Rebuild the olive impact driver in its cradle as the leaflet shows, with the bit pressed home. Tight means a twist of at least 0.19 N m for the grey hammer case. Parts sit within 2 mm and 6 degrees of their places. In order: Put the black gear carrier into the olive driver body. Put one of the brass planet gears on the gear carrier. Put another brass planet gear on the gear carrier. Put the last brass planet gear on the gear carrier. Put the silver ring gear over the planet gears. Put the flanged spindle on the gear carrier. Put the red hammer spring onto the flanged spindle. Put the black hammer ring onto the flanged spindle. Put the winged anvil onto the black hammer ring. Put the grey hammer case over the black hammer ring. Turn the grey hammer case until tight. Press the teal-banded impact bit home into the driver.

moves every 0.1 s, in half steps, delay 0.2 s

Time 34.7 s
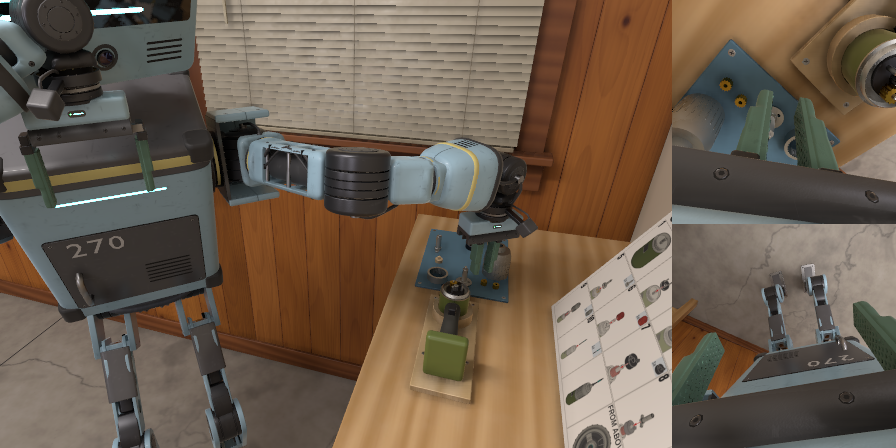C529 R421565390500600499408500460110e367546348 L576636444499600500403499475024e507567406

L539532525
L517526511
L505514503
hold
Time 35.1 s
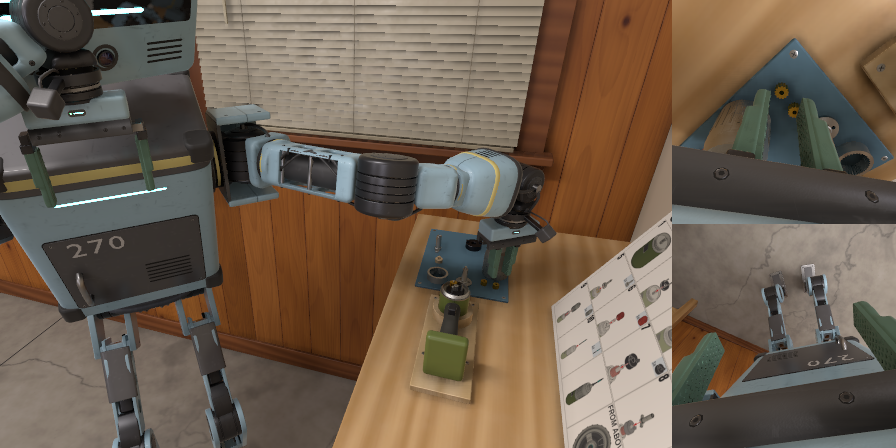C529 R421564390500600499408500460110e367546349 L588643451500600500404500472024e520574418

hold
L499514498
L499526498
L499532498
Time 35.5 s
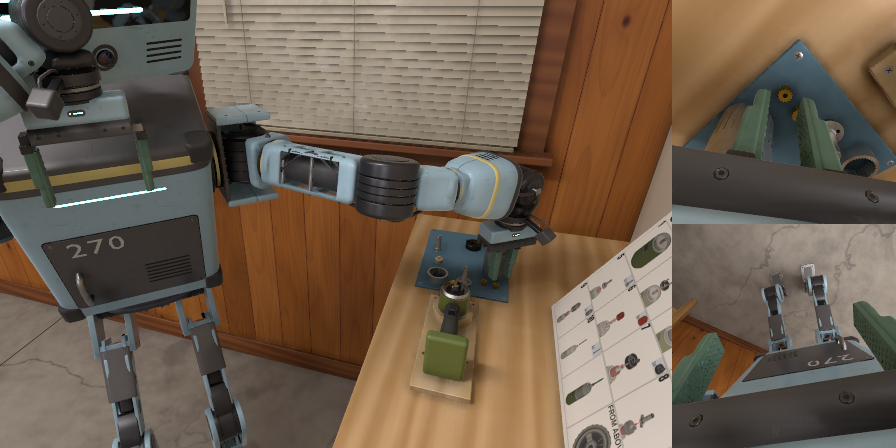C529 R421564390500600499408500460110e367546348 L588645452500600500404500472024e520575418

L498528501
L498518501
L500506500500500500482
hold
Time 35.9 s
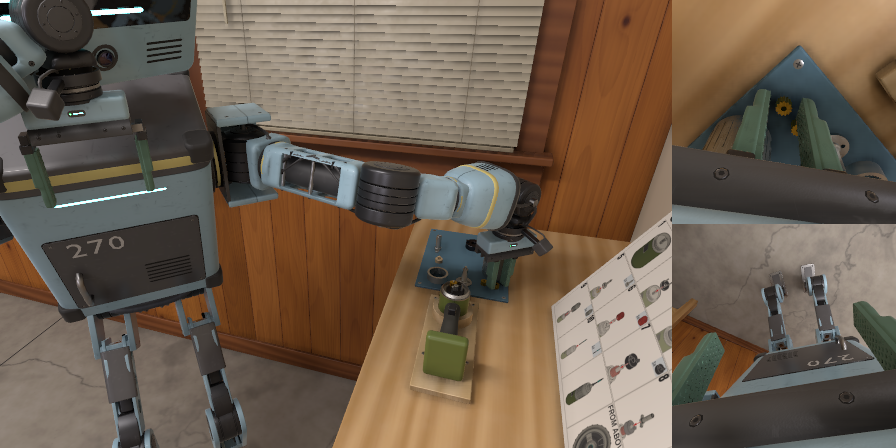C529 R421564390500600499408500460110e367546349 L587651452500600500404500473024e520579418

hold
hold
L500498500
L500488500
L499476498500498500500
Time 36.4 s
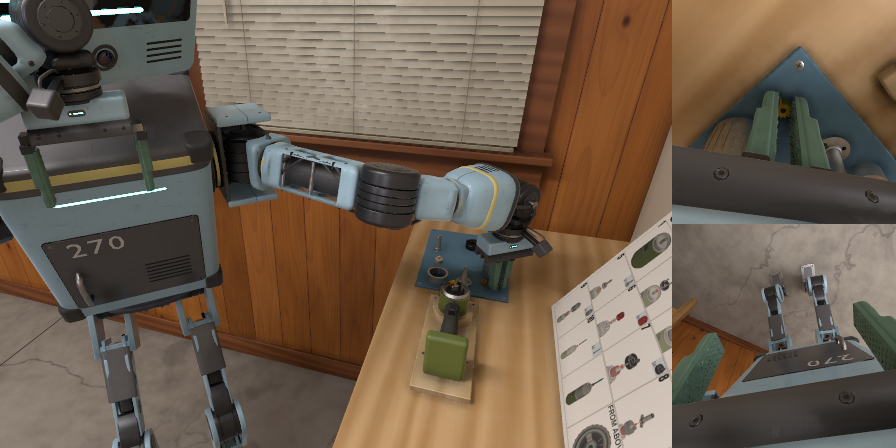C529 R421564390500600499408500460110e367546349 L588651452500600500404500473011e520579418

L489458491500490500500
L479444481500480500500
L462442464500462500500
L445450450500444500500
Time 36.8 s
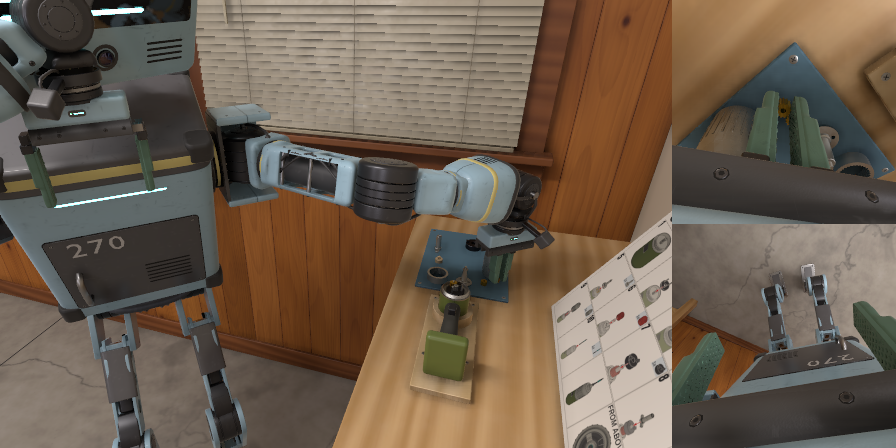C529 R421564390500600499408500460110e367546349 L586644450500600500405500468011e519576417

L437456441501436502500
L436456439500434503500
L437456441500434503500
L440458444500436500500
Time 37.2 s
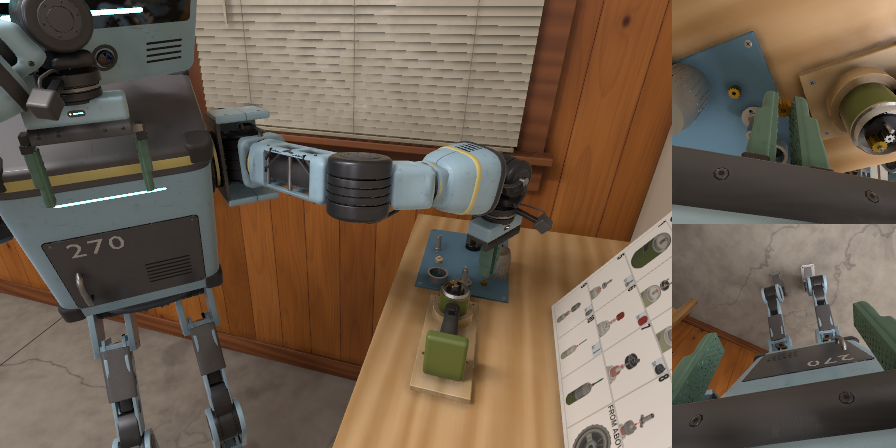C529 R421564390500600499408500460110e367546349 L575634439501600500426501433011e508570407

L448470450500446500500
L459486461500458500500
L478506480500476503500
L493520495
